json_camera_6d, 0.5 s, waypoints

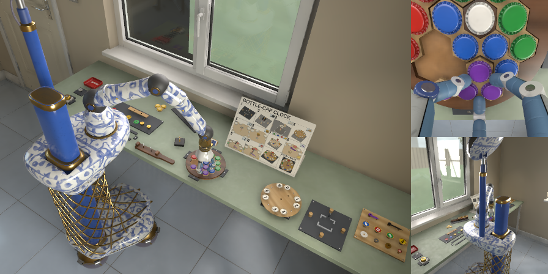R -10 164 1754, -4 73 68, 48 61 -62, 31, tips 0 -22 147, 21 12 147, -22 12 147. Base. Camera 1352, 6 -73 -69
{"arm": {"position": [-0.010, 0.164, 1.754], "rotation": [0.875, -0.301, 0.378, 0.482, 0.615, -0.624], "gripper": 0.031, "thumb": [0.000, -0.022, 0.147], "index": [0.021, 0.012, 0.147], "middle": [-0.022, 0.012, 0.147]}, "base": [0.000, 0.000, 0.000]}

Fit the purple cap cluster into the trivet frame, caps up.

{"arm": {"position": [-0.009, 0.165, 1.754], "rotation": [0.875, -0.300, 0.379, 0.481, 0.616, -0.624], "gripper": 0.041, "thumb": [0.000, -0.028, 0.147], "index": [0.025, 0.015, 0.147], "middle": [-0.025, 0.015, 0.147]}, "base": [0.000, 0.000, 0.000]}
